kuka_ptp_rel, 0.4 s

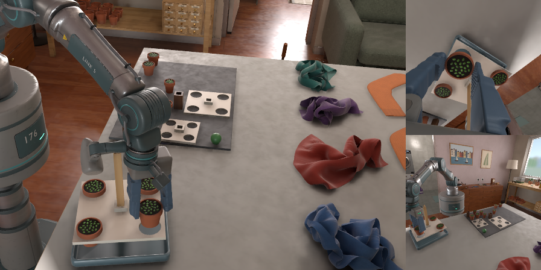R joints 26 55 59 -4 68 -152, 660 -323 986, -6 -5 -100, -78 -62 8, 54. Torso joints 225. Base. Camera 960 -966 1679, -21 79 -57, 96 29 5

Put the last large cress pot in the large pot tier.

PTP_REL {A1 0.00, A2 0.97, A3 0.66, A4 -0.05, A5 -1.61, A6 0.13}
GRIP(43.4)
